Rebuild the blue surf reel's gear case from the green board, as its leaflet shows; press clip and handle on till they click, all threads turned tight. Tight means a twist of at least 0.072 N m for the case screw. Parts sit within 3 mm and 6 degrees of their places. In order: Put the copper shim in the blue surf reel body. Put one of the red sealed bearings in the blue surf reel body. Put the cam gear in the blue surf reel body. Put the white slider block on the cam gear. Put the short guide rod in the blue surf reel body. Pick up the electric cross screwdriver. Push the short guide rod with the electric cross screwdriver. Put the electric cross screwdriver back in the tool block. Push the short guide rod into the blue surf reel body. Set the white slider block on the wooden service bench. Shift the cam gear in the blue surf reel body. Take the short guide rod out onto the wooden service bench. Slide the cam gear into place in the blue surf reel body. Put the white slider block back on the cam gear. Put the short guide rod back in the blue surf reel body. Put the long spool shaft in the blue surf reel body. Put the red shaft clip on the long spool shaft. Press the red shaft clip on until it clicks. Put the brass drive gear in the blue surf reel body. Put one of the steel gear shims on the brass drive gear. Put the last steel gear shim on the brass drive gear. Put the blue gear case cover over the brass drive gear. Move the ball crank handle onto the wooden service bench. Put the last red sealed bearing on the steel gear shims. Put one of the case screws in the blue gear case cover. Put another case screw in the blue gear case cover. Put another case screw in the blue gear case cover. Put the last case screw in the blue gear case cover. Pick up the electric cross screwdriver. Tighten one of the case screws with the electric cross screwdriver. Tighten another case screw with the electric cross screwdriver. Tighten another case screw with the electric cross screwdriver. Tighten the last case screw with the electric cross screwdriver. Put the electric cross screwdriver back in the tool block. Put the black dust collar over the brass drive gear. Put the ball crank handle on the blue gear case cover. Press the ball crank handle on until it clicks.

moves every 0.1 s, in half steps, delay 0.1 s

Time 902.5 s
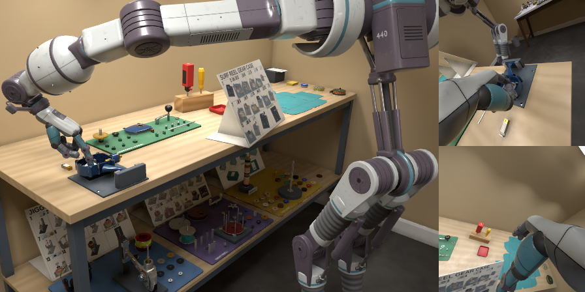C521 R540503693500600500456500590119t521486652i530630654m506630655e645497718 L385632545497600499400497491000t545404617i539364649m508450580e454529520

L499502504
hold
Li501500501
hold
hold
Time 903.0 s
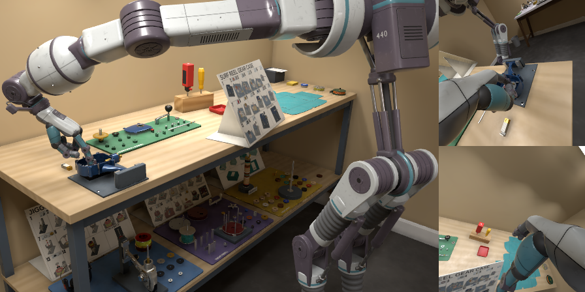C521 R540503693500600500456500590119t521486652i530630654m506630655e645497718 L385632545497600499400497491000t545404617i540364650m508450580e454529521

Li501500500
Li500501500
hold
Li501499499
hold
L500500502
L500502502
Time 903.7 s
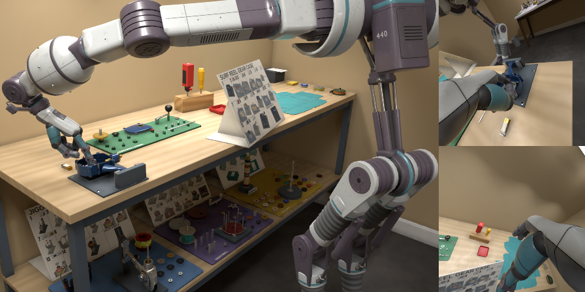C521 R540503693500600500456500590119t521486652i530630654m506630655e645497718 L385632545497600499400497491000t545404617i541364650m508450580e454529521

L501502504
Li499500500
hold
Li499501500
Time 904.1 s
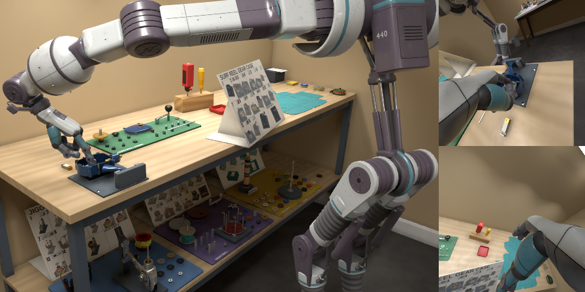C521 R540503693500600500456500590119t521486652i530630654m506630655e645497718 L385633546497600499400497491000t545404617i541363649m508450580e454529521

Li499501500
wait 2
L500498502
L500496502
L500494502
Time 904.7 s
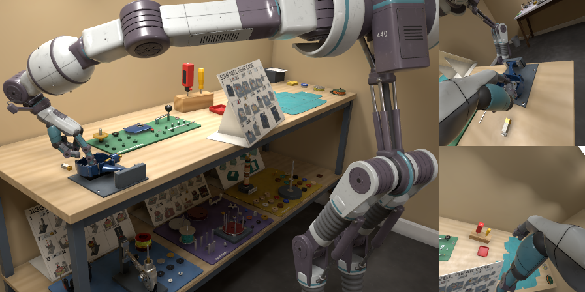C521 R540503693500600500456500590119t521486652i530630654m506630655e645497718 L385632546497600499400497491000t545404617i540364649m508450580e454529521

L501494504
L504496509
L507498515
L504502511
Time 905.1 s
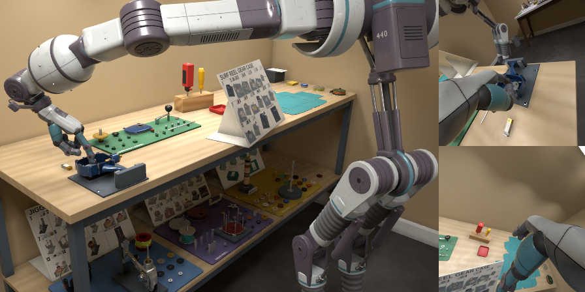C521 R540503693500600500456500590119t521486652i530630654m506630655e645497718 L386631548497600499400496491000t545404617i540364649m508450580e454528520

L501504504
L500506500
L500506498
hold
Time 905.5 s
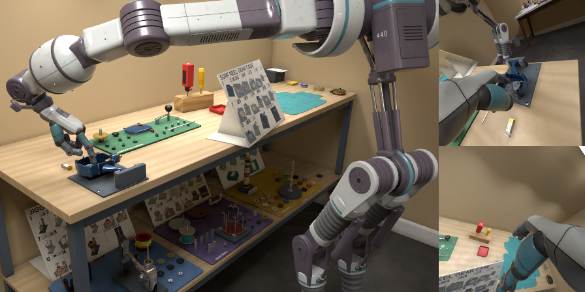C521 R540503693500600500456500590119t521486652i530630654m506630655e645497718 L386632549497600499400497491000t545404617i540364649m508450580e454528520

L500502500
hold
hold
hold
